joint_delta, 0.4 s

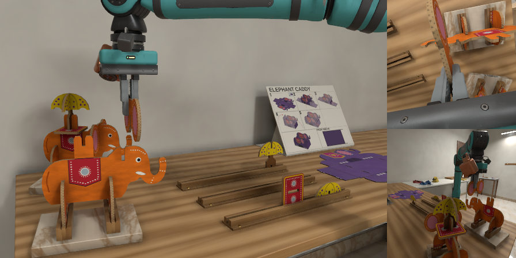R joints -39 13 77 0 90 55, 625 456 253, 0 0 -100, 28 96 0, 5. Camera 19 754 348, 77 -60 -20, -61 -79 2

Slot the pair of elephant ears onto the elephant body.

R491512512501476541495
